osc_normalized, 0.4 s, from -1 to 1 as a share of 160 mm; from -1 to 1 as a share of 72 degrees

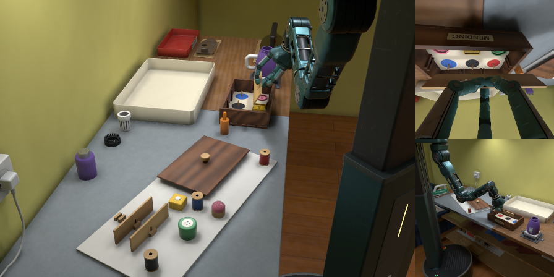R 526 -157 924, 29 50 -82, -38 84 38, 1, tips 0 -7 151, 6 3 151, -11 6 152. Base. Camera -584 822 1616, 70 -47 -53, -56 -83 -1

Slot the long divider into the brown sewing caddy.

[0.157, -0.004, 0.085, -0.176, 0.107, -0.040, 0.97, 0.000, 0.000, 0.000, 0.000, 0.000, 0.000, 0.000, 0.000, 0.000, 0.000, 0.000, 0.000]
